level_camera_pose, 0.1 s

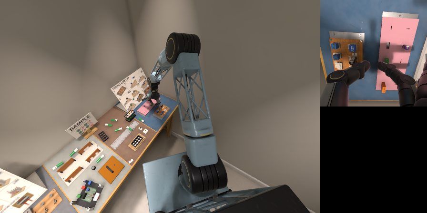R -62 842 742, -3 100 0, -84 -3 55, 16, tips 0 -21 175, 30 122 159, 0 19 178, -30 121 160. Base. Camera 924, 0 77 64, 100 0 0
R485710436497600500416497555016t500500500i500500500m500500500r500500500 B500500500

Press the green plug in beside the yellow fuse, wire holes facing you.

R478712443497600501417497555017i500502498r500503498
